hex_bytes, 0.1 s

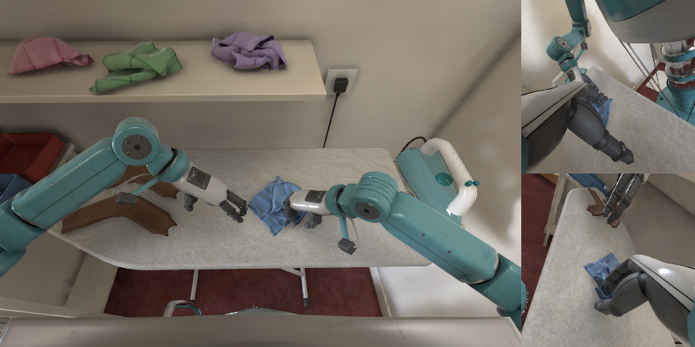R 101 547 247, 0 100 0, -83 0 55, 28, tips 15 25 125, 21 68 125, 4 68 125. L -103 474 233, 0 100 0, -98 0 18, 96, tips 15 12 123, 21 -106 124, 4 -106 125. Base. Head 0 54. Camera 1457, 0 81 58, 100 0 0

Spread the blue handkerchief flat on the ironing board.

7FB7F9835800800800B6C800800800800800800800800800800800800800800800000800800800800800800800800800800800800800800
